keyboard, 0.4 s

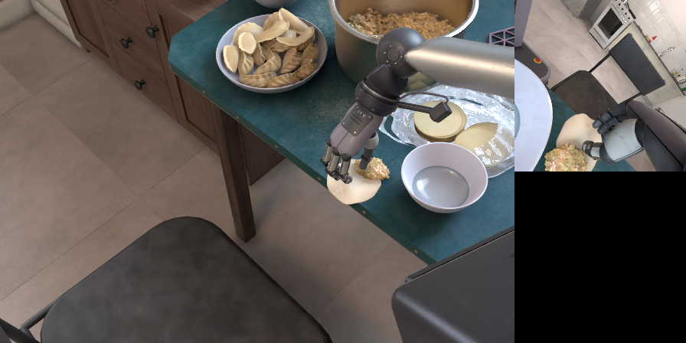R 88 765 583, 4 100 3, -80 5 -59, 22, tips 13 22 104, 17 56 105, 3 57 105, -10 57 102. Camera 1519, -7 79 61, 100 8 0

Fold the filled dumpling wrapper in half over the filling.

> d11 w9 k1 j1 z7 thumb -1 -5 0 index 0 6 1 middle 0 5 0 ring 0 6 0
